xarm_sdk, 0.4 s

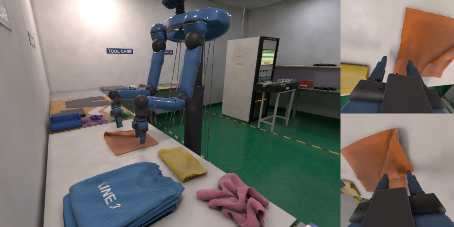R 497 -72 840, 2 38 -93, -7 -92 -38, 50. L 477 241 859, 0 -21 -98, -3 -98 21, 56. Base. Camera 819 1080 1278, -52 -80 -29, -84 55 -1
right.set_servo_cartesian([497.5, -71.8, 839.8, -157.9, 0.3, -4.0])
right.set_gripper_position(455)
left.set_servo_cartesian([477.2, 241.0, 859.1, 167.8, -0.2, -1.5])
left.set_gripper_position(511)
base.move(0.0, 0.0, 0.0)

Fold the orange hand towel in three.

right.set_servo_cartesian([503.7, -71.9, 817.2, -152.9, 0.3, -14.8])
left.set_servo_cartesian([477.1, 241.0, 859.2, 167.8, -0.2, -1.5])
